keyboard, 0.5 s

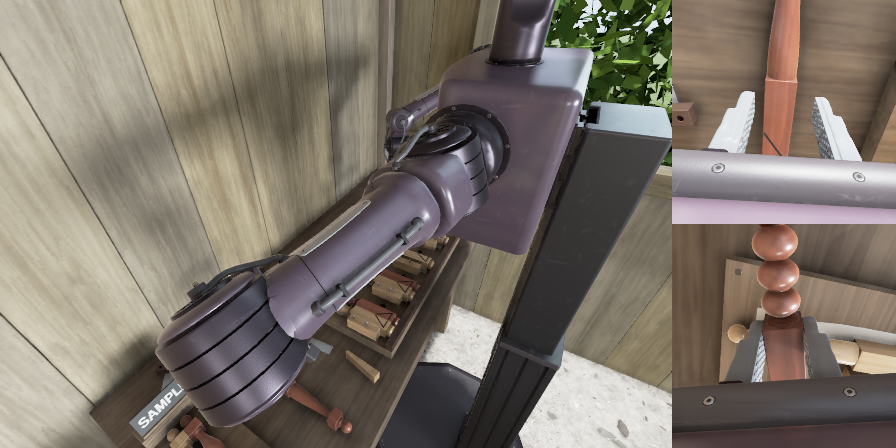R 175 631 995, 0 100 1, 95 0 -30, 29. L -154 678 382, 0 100 -1, -56 -1 -83, 47. Base. Camera 1546, -4 59 81, 100 6 0

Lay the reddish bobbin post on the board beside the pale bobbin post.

R> d13 f7 s130 q54 x29
